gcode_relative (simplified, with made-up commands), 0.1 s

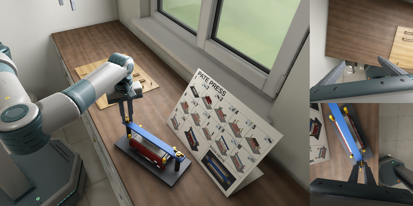R 327 -630 133, 0 0 -100, -85 53 0, 17. L 676 257 292, 0 0 -100, 0 -100 0, 128. Base. Camera -72 -1119 795, 56 48 -68, 65 -76 0

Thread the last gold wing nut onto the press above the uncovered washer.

T1 G91 G1 X0.6 Y0.8 Z-0.1 A0.0 B0.0 C-11.5 S0.0
